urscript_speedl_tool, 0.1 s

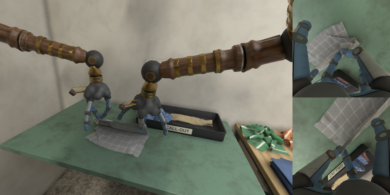R 2 375 599, -9 96 26, 27 -23 94, 0, tips 0 -7 182, 116 0 177, 0 12 184, -116 0 177. L -220 375 667, 3 100 -1, -98 3 20, 0, tips 0 9 177, 116 0 177, 1 -11 176, -115 0 177. Base. Camera 485, 2 36 93, 100 -6 0

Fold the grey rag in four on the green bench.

speedl(in_tool([-0.002, -0.080, 0.022, -0.12, -0.04, 0.01]), a=5) # right
rq_move(255) # right
set_thumb([0.000, 0.000, 0.000]) # right
set_index([0.000, 0.000, 0.000]) # right
set_middle([0.000, 0.000, 0.000]) # right
set_ring([0.000, 0.000, 0.000]) # right
speedl(in_tool([0.072, 0.005, 0.041, 0.00, 0.00, 0.00]), a=5) # left
rq_move(255) # left
set_thumb([0.000, 0.000, 0.000]) # left
set_index([0.000, 0.000, 0.000]) # left
set_middle([0.000, 0.000, 0.000]) # left
set_ring([0.000, 0.000, 0.000]) # left
set_base([0.000, 0.000, 0.00])
